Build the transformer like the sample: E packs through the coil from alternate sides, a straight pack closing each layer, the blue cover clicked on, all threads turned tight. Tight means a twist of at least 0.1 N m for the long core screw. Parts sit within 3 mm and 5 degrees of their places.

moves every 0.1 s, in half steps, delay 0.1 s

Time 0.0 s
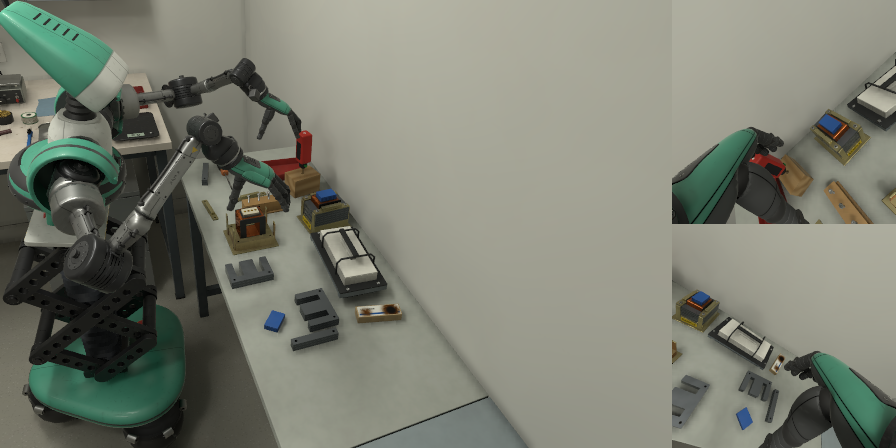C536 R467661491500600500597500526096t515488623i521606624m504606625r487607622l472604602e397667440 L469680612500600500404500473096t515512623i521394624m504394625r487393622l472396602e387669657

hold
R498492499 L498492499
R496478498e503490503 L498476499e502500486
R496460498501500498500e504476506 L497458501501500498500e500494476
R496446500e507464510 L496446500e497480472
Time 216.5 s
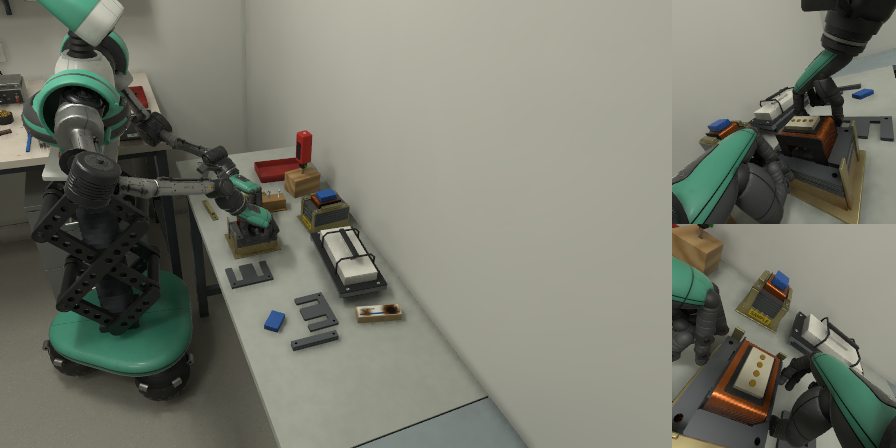C536 R461731548501600500596499527041t515519624i524575625m507575625r490541566l478539559e380649487 L450734576519588457410533529000t521456581i518455624m506456575r490460566l478461559e357707662

L505500489i499497501e513492501
Li499497501e509494500
Rt502500501 Li498493502
L500500491i499494502
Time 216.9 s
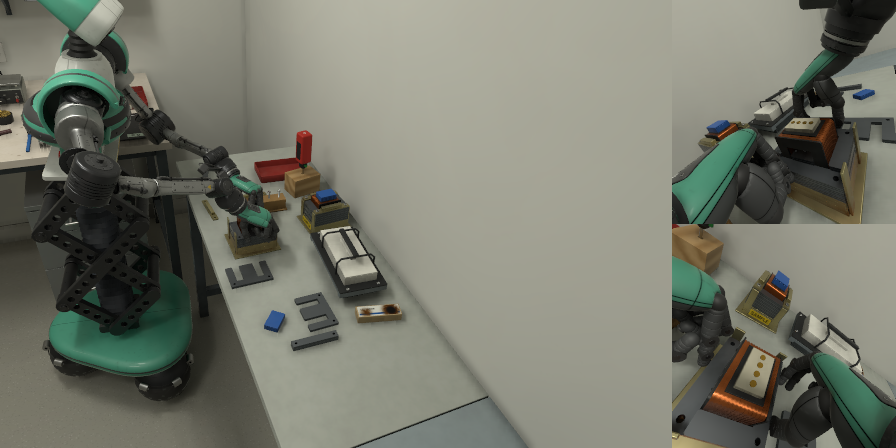C536 R461731548501600500596499527042t514518624i524575625m507575625r490541566l478539559e380649487 L450734576519589458410533529000t521457581i518458623m506456575r490460566l478461559e358706663

hold
Rt502503500i500498500m500499500 L499498493t500499500
Rt501507500i500495500m500495500 L490486502i499493502
L481468513i498493502
Ri500495500m500495500 L475442521i498492502
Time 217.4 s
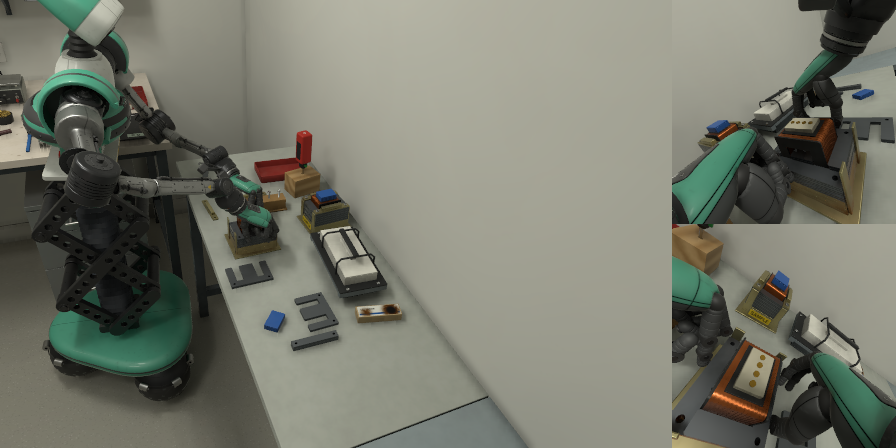C536 R461731548501600500596499527035t515522625i524572625m507572625r490541566l478539559e380649487 L449732576519588457410533529000t521457581i518455624m506456575r490460566l478461559e357706664

Rt500504499i500498500m500499500 L469424523i499496501
Rt501511497i500494499m500495499r500500498l501500498 L467432549504496502500i500498501
Rt501511497r500500497 L464456583508494506500
Rt500497500i500499500m500499500r500500501l500500501 L462472606510492507500e473496578
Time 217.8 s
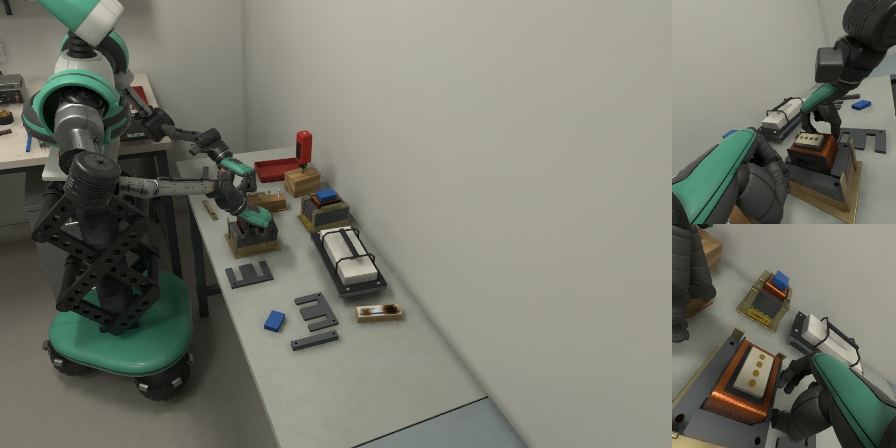C536 R461731548501600500596499527020t516532623i524567625m507567625r490541565l479539558e380649487 L443718585519589459410532528000t521456581i517453624m506456575r490460566l478461559e354707673

Rt499492502i500502501r500500502l500500502 L464478613510492507500
Rm500502501 L463482615512492508500
Ri501502501 L463482615511492509500
Ri501502500 L463482615511492509500
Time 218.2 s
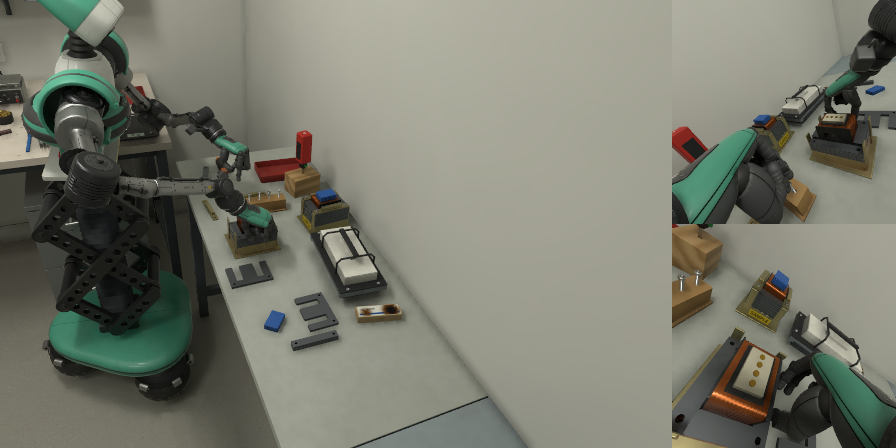C536 R461731548501600500596499527026t515526624i523567626m507568625r490541566l479539560e380649487 L435714609517593467407526524000t521456581i517452625m506456575r490460566l478461559e346705690

L465482616511492509500
L465482616512492508500
L463482615512492508500
L463482615512492508500e449450573
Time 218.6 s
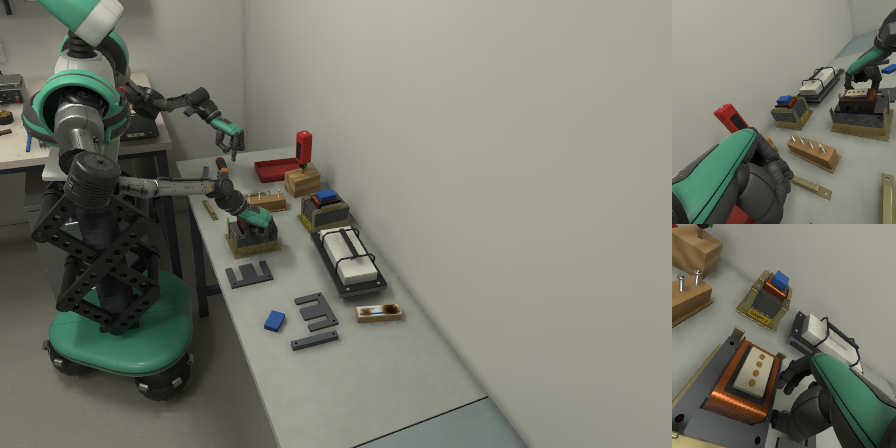C536 R461731548501600500596499527027t515526625i524568625m507568625r490541566l479539560e380649487 L427710633514596475404519520000t521456581i517452625m506456575r490460566l478461559e336698705

L464482613511492509500
Ri500501500 L465482614511492509500
L465482616512492508500
L465480616512490508500
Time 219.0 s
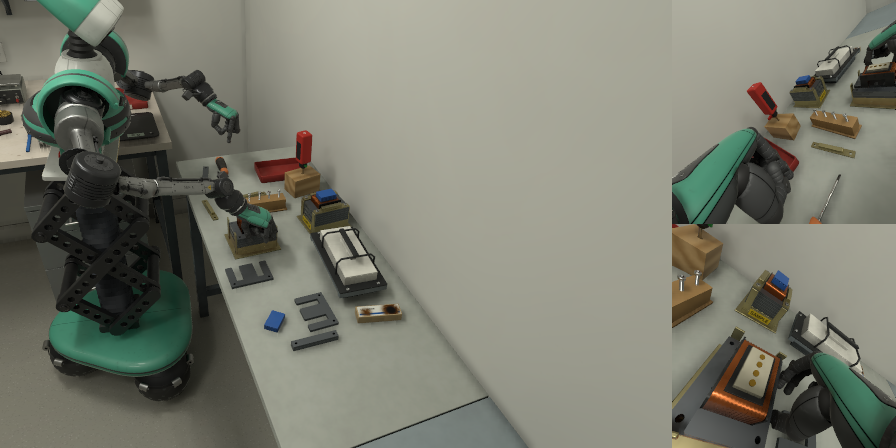C536 R461731548501600500596499527027t515526625i524568625m507568625r490541566l479539560e380649487 L420707658510598484402512515000t521456581i517452625m506456575r490460566l478461559e323686719

L464480613510490507500
L464482613509492509500
L464484611511492509500
Ri501500500 L471484597510494507500e446400521
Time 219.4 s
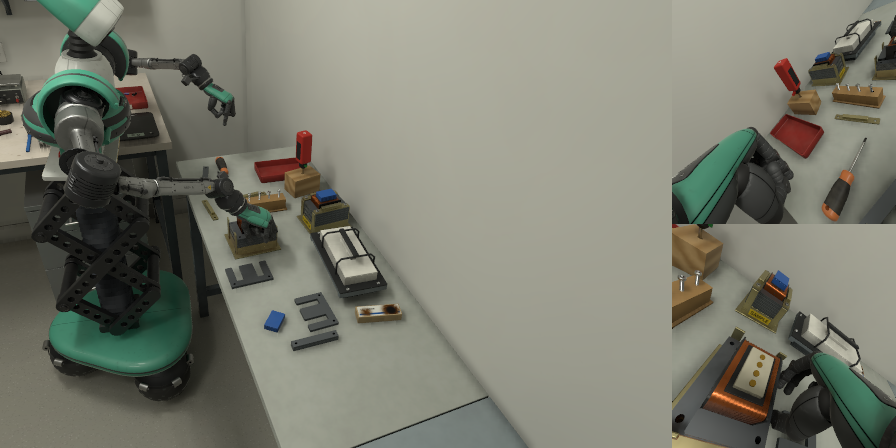C536 R461731548501600500596499527027t515526625i524569625m507568625r490541566l479539560e380649487 L412703683505599491401506509000t521456581i517452625m506456575r490460566l478461559e309664729

L476484577508494506500e459476499
L477486569506494505500e467546481
Ri500499500 L476490571506494505500e472552479
L479492565506496505500e481532485
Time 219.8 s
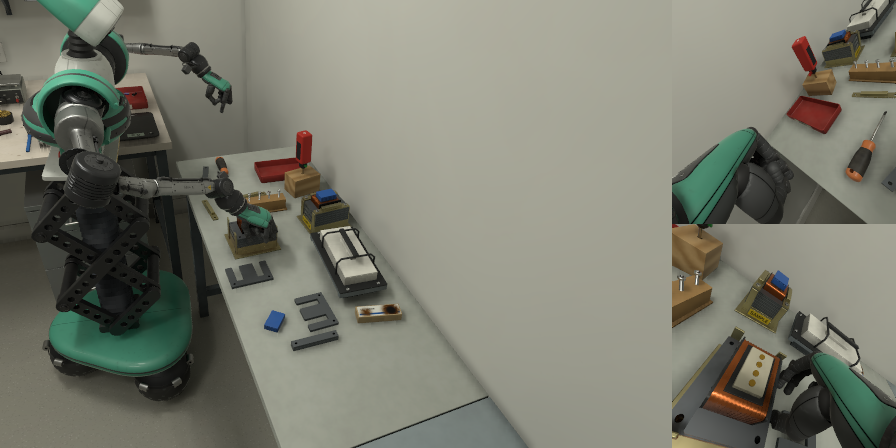C536 R461731548501600500596499527027t515526625i524568625m507568625r490541566l479539560e380649487 L407700700502600497400502505000t521456581i517452625m506456575r490460566l478461559e301666727

R503494495 L486494544505496503500e486516492
R508488482 L493496519
R513476473 L498500504
R513458473
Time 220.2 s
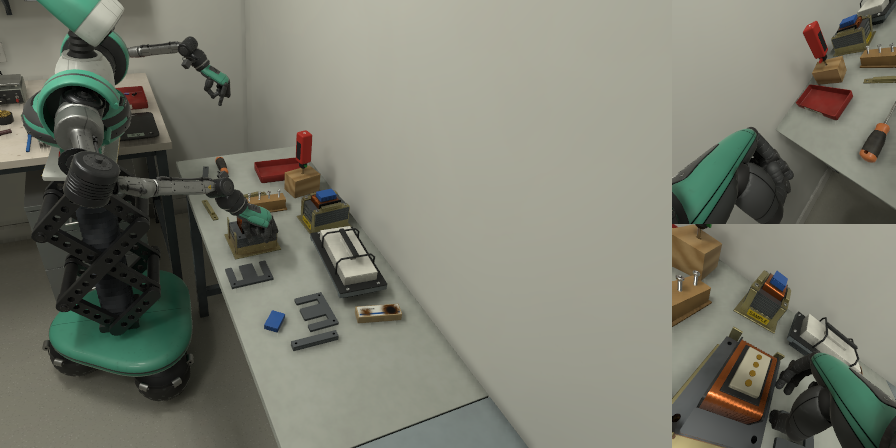C536 R462729546501600500596499527027t515526625i524568625m507568625r490541566l479539560e379649486 L404699708500600500400500503000t521456581i517452625m506456575r490460566l478461559e299668726

R507462481 L500500500
R502480492
hold
hold
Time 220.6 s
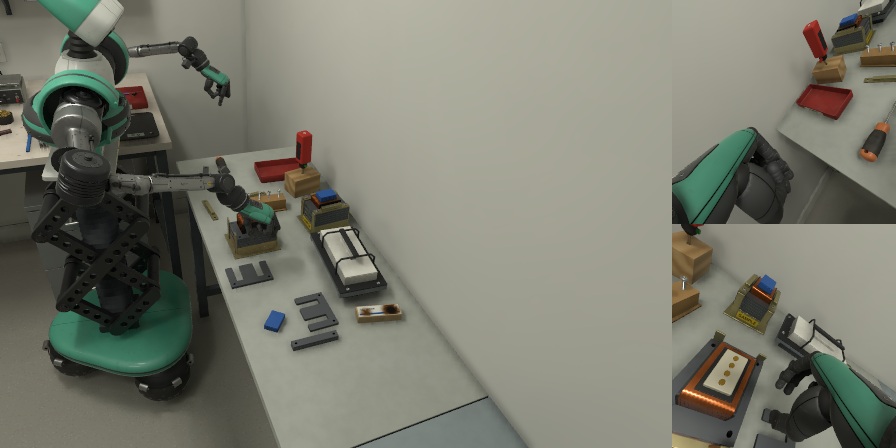C536 R463723542501600500596499527027t515526625i524568625m507568625r490541566l479539560e377647485 L404699708500600500400500503000t521456581i517452625m506456575r490460566l478461559e299668726

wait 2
R500500500
R498500504 B500498500
R496500509 B500496500
R494500513 B501493500
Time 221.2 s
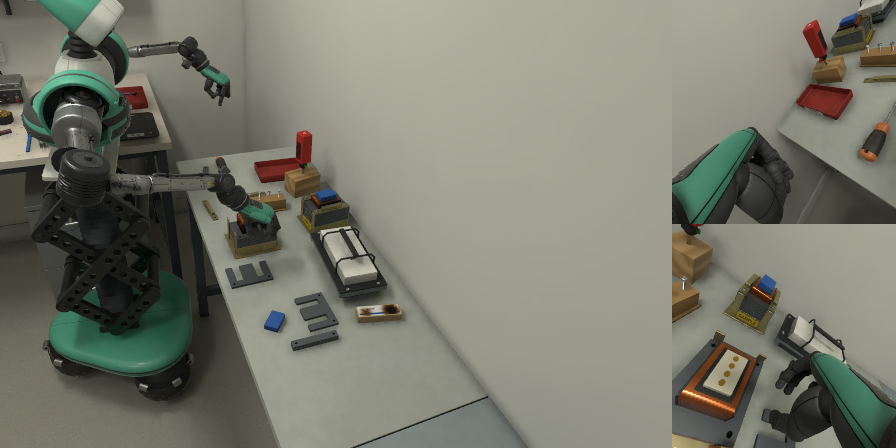C536 R463723543501600500596499527027t515526625i524568625m507568625r490541566l479539560e377647484 L404699707500600500400500503000t521456581i517452625m506456575r490460566l478461559e299668725

R493500515 B501491500
R493500521 B501488500
R491500524 B501487500
R488500525 B502486500
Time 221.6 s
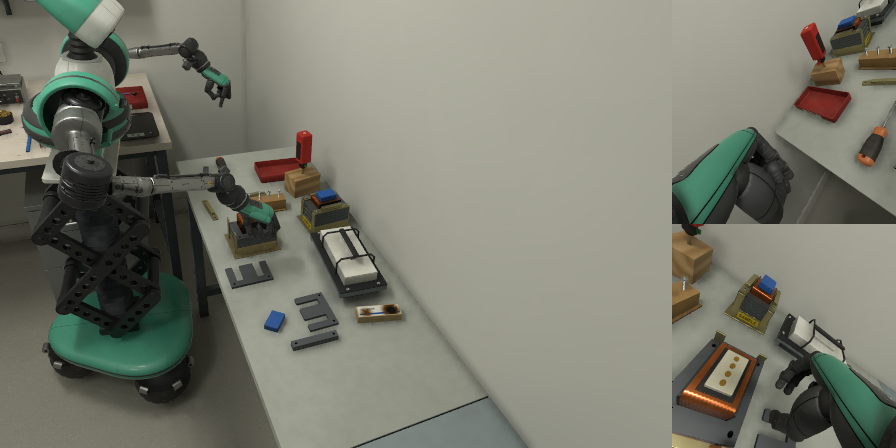C536 R463723543501600500596499527027t515526625i524568625m507568625r490541566l479539560e380648480 L406699703500600500400500503000t521456581i517452625m506456575r490460566l478461559e301668720

R488500525 B502485500
R489500528 B502485500
R490500526 B501486500
R490500526 B501487500
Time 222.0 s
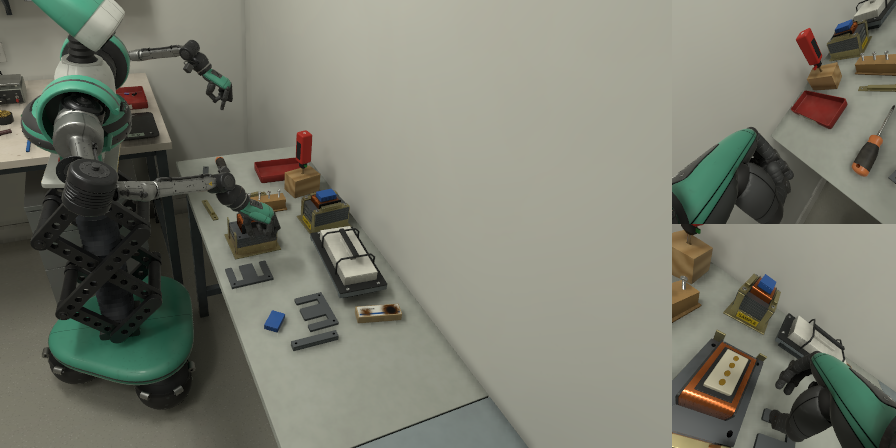C536 R463723543501600500596499527027t515526625i524568625m507568625r490541566l479539560e384649476 L409699697500600500400500503000t521456581i517452625m506456575r490460566l478461559e303668715

R490498522 B501488500
R492498518 B501490500
R495500515 B501492500
R495500511 B501495500
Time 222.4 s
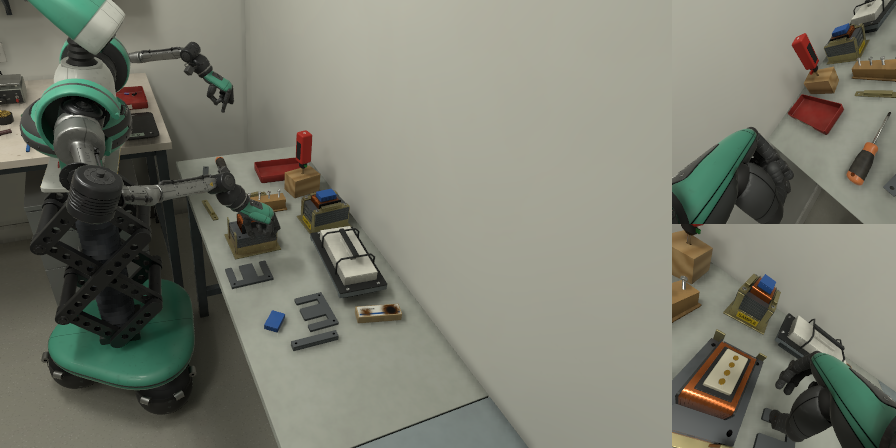C536 R463723542501600500596499527027t515526625i524568625m507568625r490541566l479539560e388650472 L410699693500600500400500503000t521456581i517452625m506456575r490460566l478461559e305668710

R497498505
hold
hold
hold
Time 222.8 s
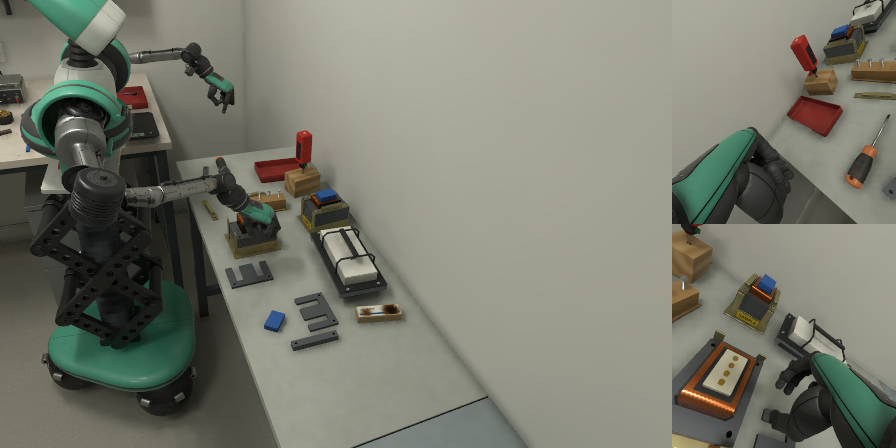C536 R463723543501600500596499527027t515526625i524568625m507568625r490541566l479539560e388650472 L410699692500600500400500503000t521456581i517452625m506456575r490460566l478461559e305668710

hold
R494478508500494500500 L487494514500490500500
R486456520500484500500 L467488533500480500500
R473444540500470500500 L447482553500470500500
